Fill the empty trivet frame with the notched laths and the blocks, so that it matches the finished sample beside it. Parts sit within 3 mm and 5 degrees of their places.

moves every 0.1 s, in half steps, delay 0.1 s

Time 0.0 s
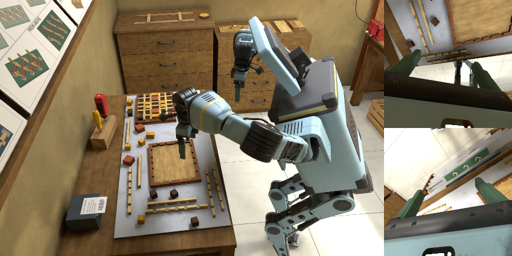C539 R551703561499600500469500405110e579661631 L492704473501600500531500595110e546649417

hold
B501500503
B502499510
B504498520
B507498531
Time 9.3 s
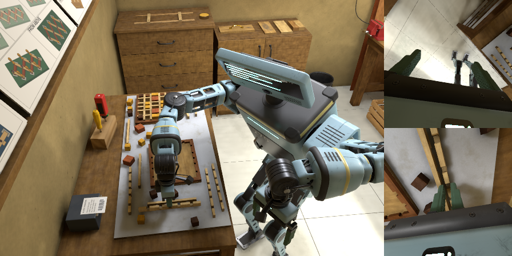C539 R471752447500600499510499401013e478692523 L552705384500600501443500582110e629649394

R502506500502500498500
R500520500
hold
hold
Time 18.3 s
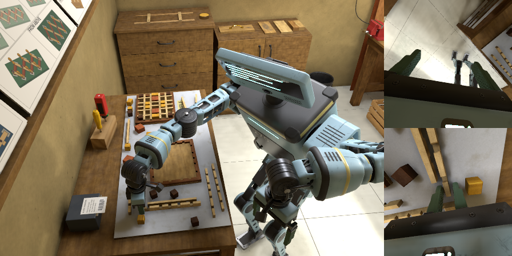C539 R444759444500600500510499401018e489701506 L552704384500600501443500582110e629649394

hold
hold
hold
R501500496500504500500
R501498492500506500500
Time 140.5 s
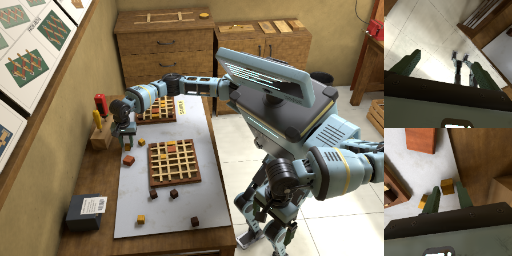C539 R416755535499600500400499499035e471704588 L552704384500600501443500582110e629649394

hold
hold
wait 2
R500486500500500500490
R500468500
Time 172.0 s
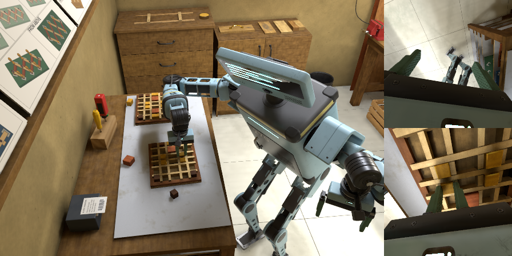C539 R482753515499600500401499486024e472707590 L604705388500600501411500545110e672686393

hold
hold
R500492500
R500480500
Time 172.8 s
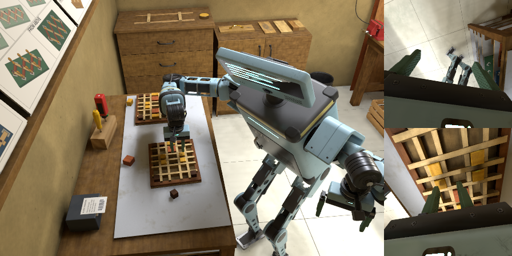C539 R476746515499600501400499491041e472705589 L604705388500600501411500545110e672686393

R406492494500524500505
R404498496500526500500e496492489
R404500496500526500505
R402500496500524502500
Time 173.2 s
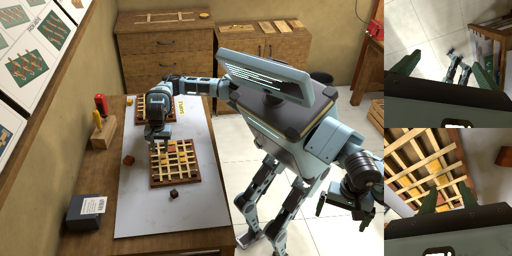C539 R456744514500600501400500510051e471704587 L604705388500600501411500545110e672686393

R402502494500524502500
R402502494500526502500
R404506494500524502500
R408510494500524502500
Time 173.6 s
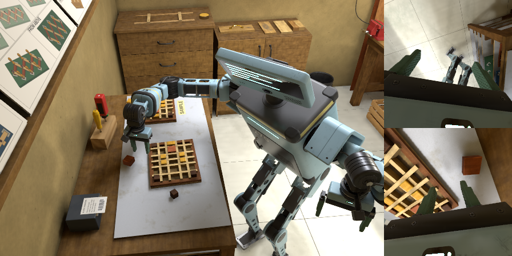C539 R435744513500600501404500528051e469703580 L604704388500600501411500545110e672686393

R426516497500520502500
R454520497500512502500
R478518499
hold
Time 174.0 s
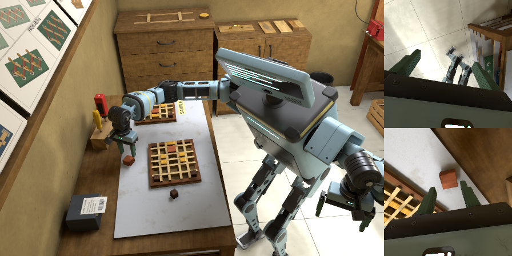C539 R421747512501600501408500540051e468703571 L604705388500600501411500545110e672686393

hold
hold
R498508500
R498518500
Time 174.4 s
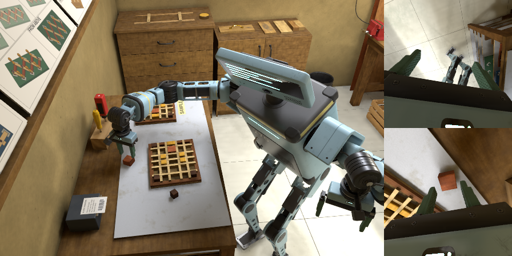C539 R421748512500600501408499539051e468704571 L604705388500600501411500545110e672686393

R500530500498500502500
R500534500
R500526500
R500512498500500500500
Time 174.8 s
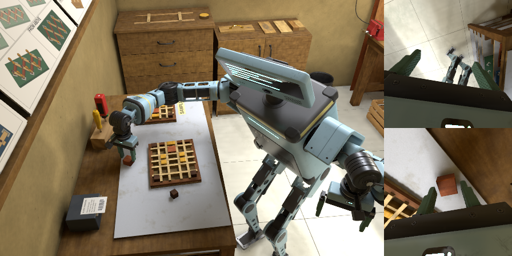C539 R421754512499600500408499540051e468706572 L604705388500600501411500545110e672686393

hold
hold
R500500500500500500480
hold
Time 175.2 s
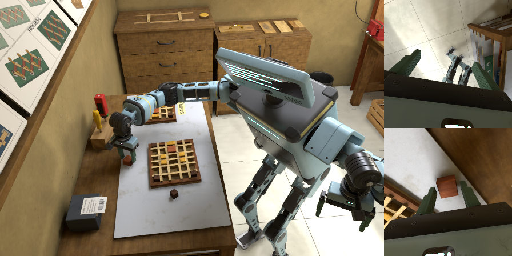C539 R421755512499600500408499540049e468707572 L604705388500600501411500545110e672686393

hold
hold
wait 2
R500486500500500500490
R502468500
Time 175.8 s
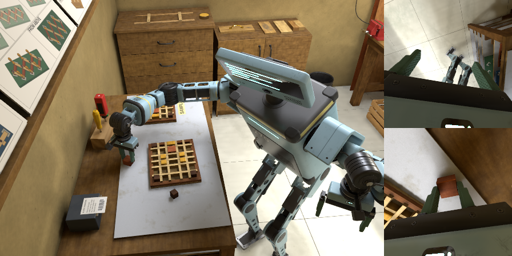C539 R421755512499600500408499540038e468707572 L604705388500600501411500545110e672686393

R508442497500504500500
R519428495500512500500
R538444487500522500500
R556472480502530498500
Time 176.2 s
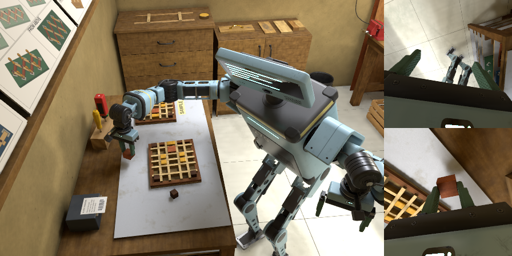C539 R423744511499600500410499543038e468703572 L604705388500600501411500545110e672686393

R564490477502536498500
R566494477500536500500e501498508
R566498479500536500500e501498508
R566500479500536498500
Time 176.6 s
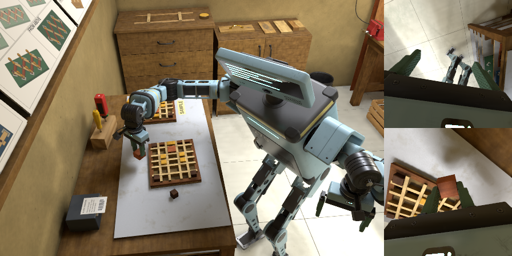C539 R438740506498600501425498567038e468702574 L604705388500600501410500545110e672686393

R566502477500536498500
R566500477500536498500
R566500477500536500500
R566500479500536500500
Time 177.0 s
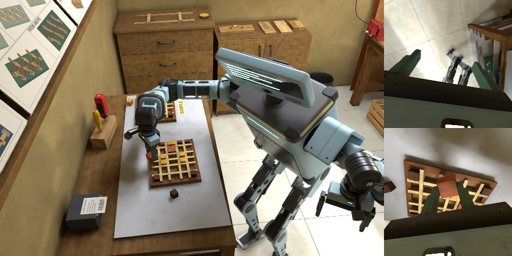C539 R452740501499600501446499584038e468703573 L604705388500600501411500545110e672686393

R566500479500536498500e498486488
R564504479500536498500e498480488
R562508479500536500500
R558514480500532500500
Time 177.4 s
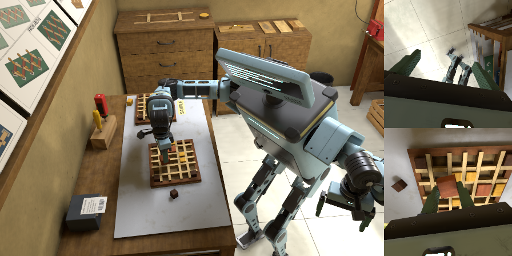C539 R466741497500600501471499596038e468701571 L604704388500600501410500545110e672686393

R542518486500524500500
R525520492500514498500
R511514496500506498500
hold
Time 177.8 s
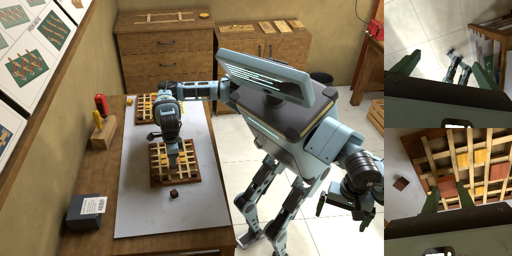C539 R474744494500600501486499599038e467703568 L604705388500600501411500545110e672686393

hold
hold
R498508500500500502500
R498518500498502502500
R500524500
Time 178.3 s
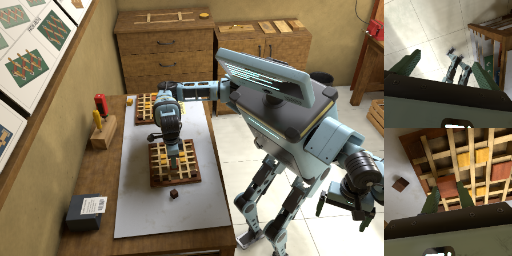C539 R474746494499600501486499599038e467703568 L604705388500600501411500545110e672686393

R500524500
R500522500
R500520500
R500518500
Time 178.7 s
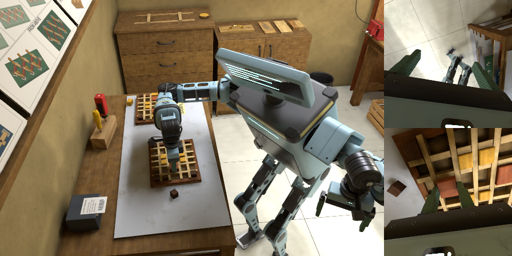C539 R474751494500600500487500599038e468706569 L604705388500600501411500545110e672686393

R500512500
R500506500
hold
hold
R500500500
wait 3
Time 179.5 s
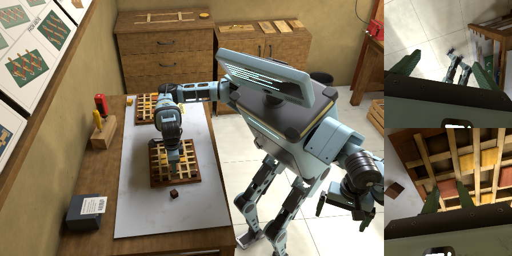C539 R474753494499600500487500599038e468707569 L604705388500600501411500545110e672686393

R500500500500500500510
R500500500500500500508
hold
hold
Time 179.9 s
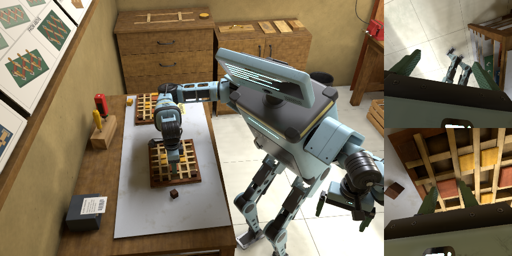C539 R474753494499600500487500599046e468707569 L604705388500600501411500545110e672686393

R500496500
R500482500
R501468490500496500497
R503460466501484496500
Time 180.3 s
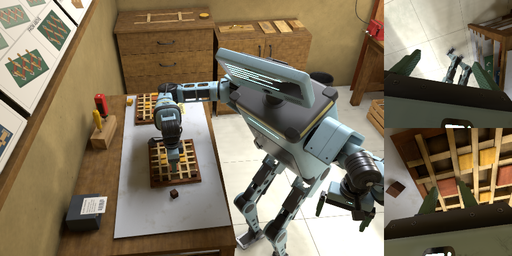C539 R474750494499600500486500599043e468706569 L604705388500600501411500545110e672686393

R502464444503474490496
R502476432504470488500
R505490428504468488500
R505498426503466490500
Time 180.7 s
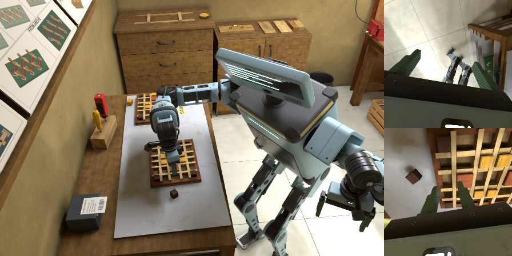C539 R475744481506600503468499595039e467703557 L604705388500600501411500545110e672686393

R505502428505466491500e515476415
R504508432505468491500e518474420
R503512442503472492497e520490430
R502518460503480494497
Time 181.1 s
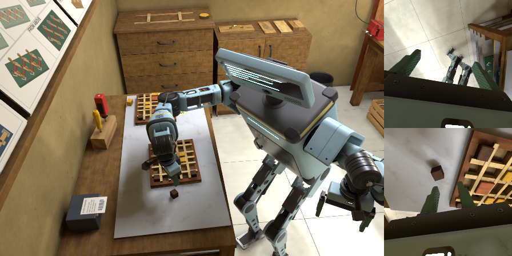C539 R476745466513599510445499584039e471700539 L604705388500600501411500545110e672686393

R499518478500490498500
hold
hold
hold
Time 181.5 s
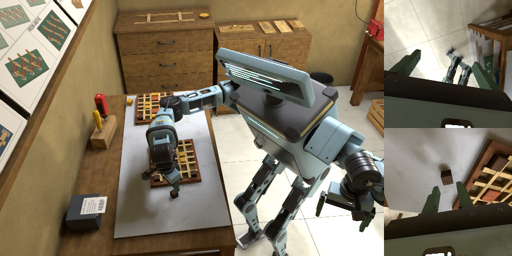C539 R476748462514598511439499580036e473701532 L604705388500600501411500545110e672686393

R500500500500500500500
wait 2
R500508500
R498518500
R498530500
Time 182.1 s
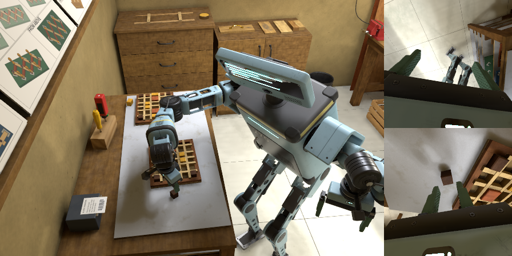C539 R476748462514598511439499580036e473701532 L604705388500600501411500545110e672686393

R500534500
R500524500
R500512500
hold
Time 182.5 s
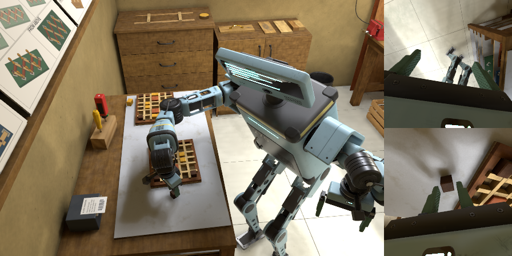C539 R475754462514598511439499580036e473704532 L604705388500600501411500545110e672686393

hold
R500500500500500500481
hold
hold
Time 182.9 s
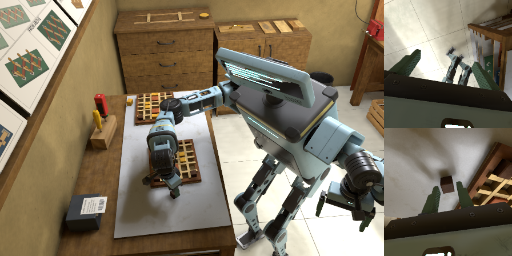C539 R475755462514598511439499580032e473704532 L604705388500600501411500545110e672686393

hold
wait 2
R500484500500500500490
R500466502
R502440512500502500500
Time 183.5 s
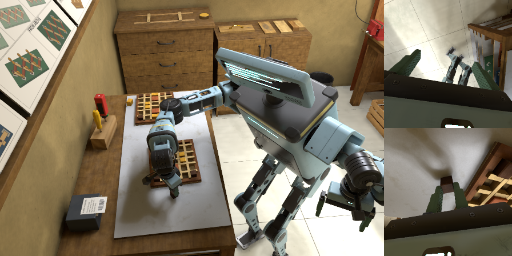C539 R475754462514598511439499580024e473704532 L604705388500600501411500545110e672686393

R506428531500506500500e488454529
R511444562500512500500e478454567 Le504494503
R517472593500518498500e475474599
R518490608500522498500e478498608
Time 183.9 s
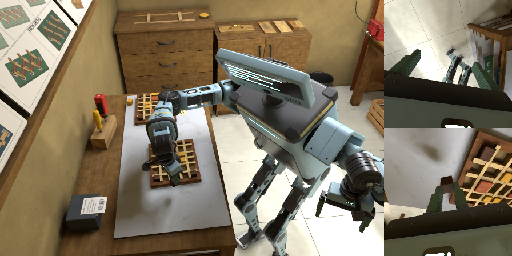C539 R477741469513599510443499582024e471696539 L604705388500600501411500545110e672686393

R520498612502522498500e486508611
R520500610502520498500e495502615
R520500610502520498500e503500614
R520502610502522498500
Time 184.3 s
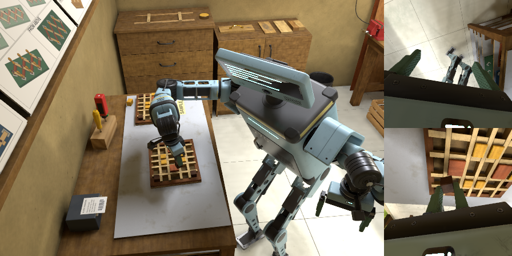C539 R481739492515599508457500590024e467695564 L604704388500600501411500545110e672686393

R520502610502522498500
R520500610500522498500
R520502610500522498500
R519508606502520498500
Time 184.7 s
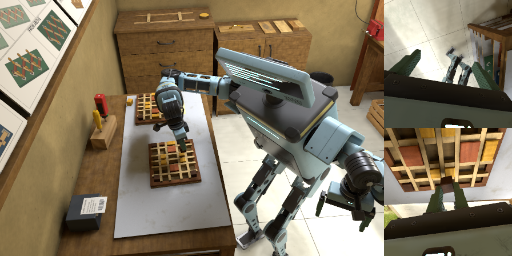C539 R485740516516599505472500596024e471696589 L604705388500600501411500545110e672686393

R516516597502518500500
R512522569502512500500
R507522535500506500500
R502516512
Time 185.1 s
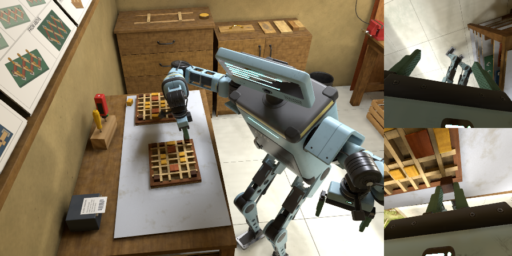C539 R489742536517599503485499599024e482698610 L604704389500600501411500545110e672686393

hold
hold
hold
R498508500
R498518500
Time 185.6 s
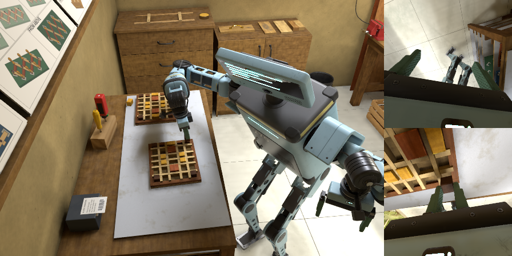C539 R489745538517598503485499599024e483698612 L604705388500600501411500545110e672686393

R500524500
R500524500
R500522500
R500522500
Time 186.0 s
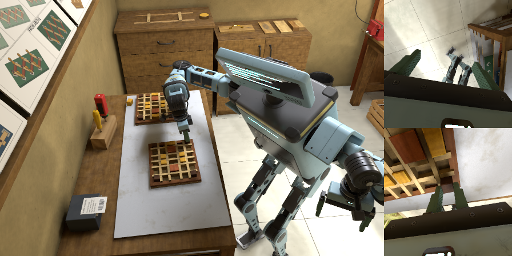C539 R489749537517598503485499599024e483700612 L604705388500600501411500545110e672686393

R500518500
R500514500
R500506500
hold
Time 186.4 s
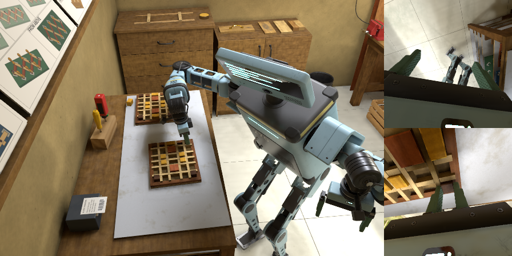C539 R489753537517598503485499599024e483701612 L604705388500600501411500545110e672686393

R500504500500502500500
hold
hold
R500500500
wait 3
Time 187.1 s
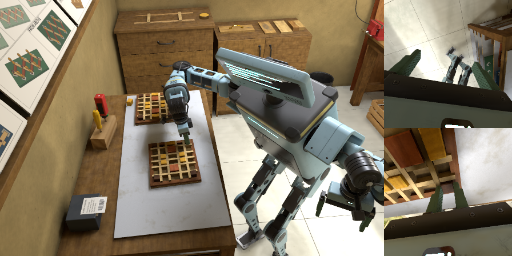C539 R489753537517599503486499599024e483701612 L604705388500600501411500545110e672686393

R500500500500500500510
R500500500500500500508
hold
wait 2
R500490500
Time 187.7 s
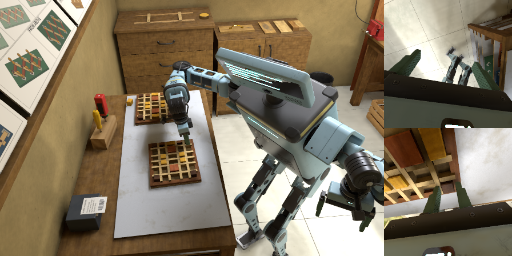C539 R489753537517599503486499599032e483701612 L604705388500600501411500545110e672686393

R498476502
R483464520500502502503
R461458543499504504505
R444466563499506506500
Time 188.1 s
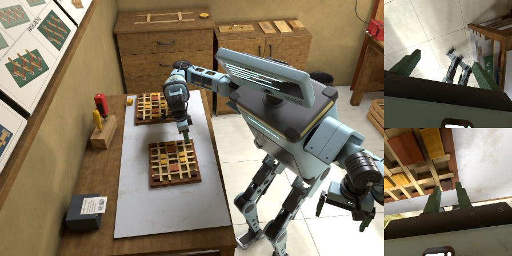C539 R487748539516599503487499599035e484700613 L604705388500600501411500545110e672686393

R433484573499506508503
R428496578499508508500
R427500580501508508503
R427500580501508510500
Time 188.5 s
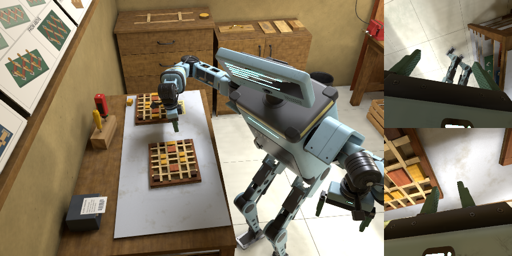C539 R476744552512599501491500600040e494698624 L604704388500600501411500545110e672686393

R428500578501508510503
R430502579501508510500
R428502578501508510503
R427500580501508510500
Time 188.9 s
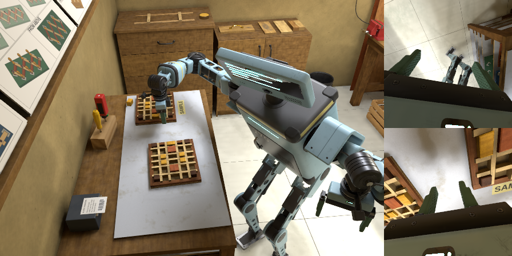C539 R458744571505600501498500600046e502697631 L604704388500600501411500545110e672686393

R427500580501508508500e511504510
R427500580501508508500e503506505
R428500578501508510500e500504500
R428500576502508510500
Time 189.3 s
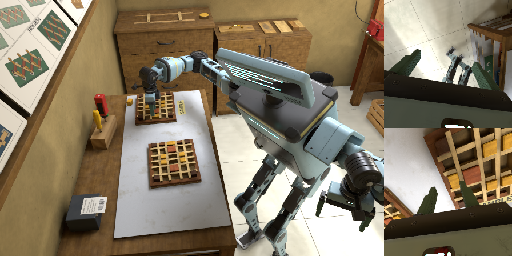C539 R445743587500600500503500600049e505698633 L604705388500600501411500545110e672686393

R428502578502508510503
R428500578501508510500
R428500578501508510500
R426500578503508508500
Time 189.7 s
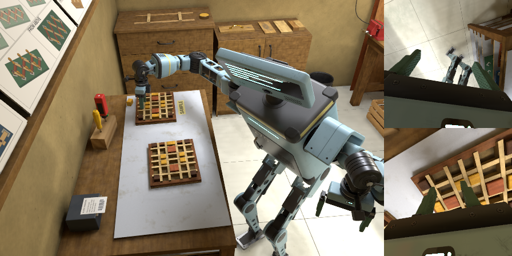C539 R427743606492600501510500599052e503698631 L604705388500600501411500545110e672686393

R426502578503508508500
R428504574502508510500
R433508571502508510500
R450516551
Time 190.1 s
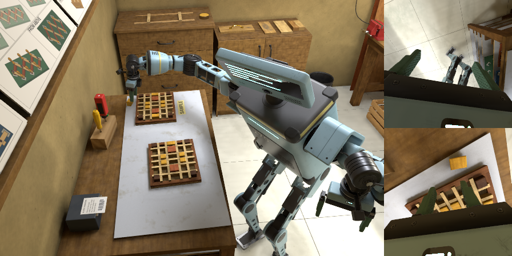C539 R412744624487599502516500599052e495698625 L604705388500600501411500545110e672686393

R470520528501502504500
R484514510
R493506503502502502500
hold
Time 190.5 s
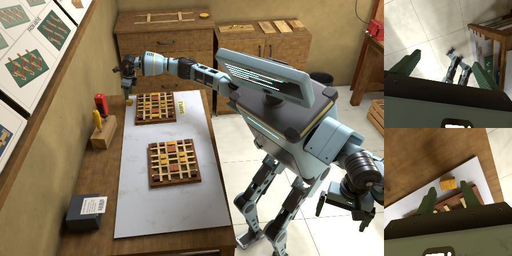C539 R405747631484599503518500598052e489699619 L604705388500600501411500545110e672686393

hold
hold
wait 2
R500500498
hold
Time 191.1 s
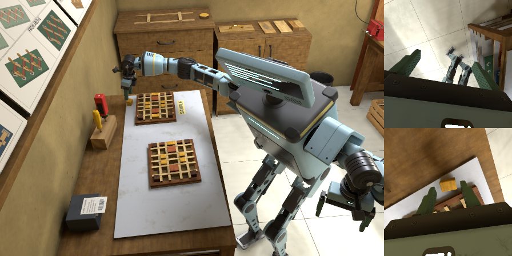C539 R404747631483599504519499598052e489699619 L604705388500600501411500545110e672686393

hold
hold
R500508500
R500518500
R500528500500500502500
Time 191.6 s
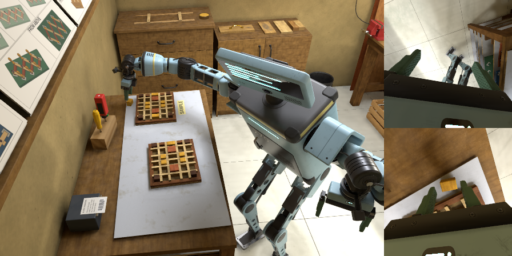C539 R404747631483599504519499598052e489700619 L604705388500600501411500545110e672686393

R502534500
R502526500
R500512500
hold
